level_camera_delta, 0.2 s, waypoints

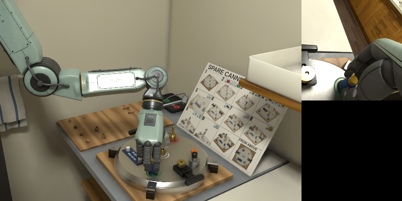R 24 604 870, 0 100 0, -17 0 -99, 20, tips 19 36 149, 31 76 150, 7 73 150, -14 51 67. Base. Camera 696, 1 41 91, 100 -3 0

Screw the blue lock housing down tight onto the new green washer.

R500500500500478500503t500498500i500502500m500503500r500500500 B500500500
